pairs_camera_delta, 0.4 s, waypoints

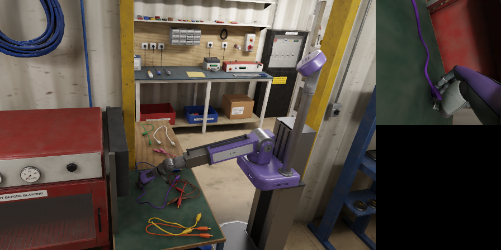R -290 377 1743, -46 57 68, -79 9 -60, 16, tips 14 32 121, 24 63 122, 5 62 123, -8 28 66, -17 31 58. Base. Camera 1157, 8 -89 -45

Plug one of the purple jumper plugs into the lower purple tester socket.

position x=+4 y=-17 z=-9 rotation rx=+0.4 ry=+0.0 rz=+0.0 grip=-15 thumb thumb_x=+3 thumb_y=+19 thumb_z=-8 index index_x=-1 index_y=-10 index_z=-3 middle middle_x=+0 middle_y=-11 middle_z=-5 ring ring_x=+0 ring_y=+0 ring_z=-3 little little_x=+0 little_y=+0 little_z=+0 | base forward=+0 left=+0 turn_left=+0.0
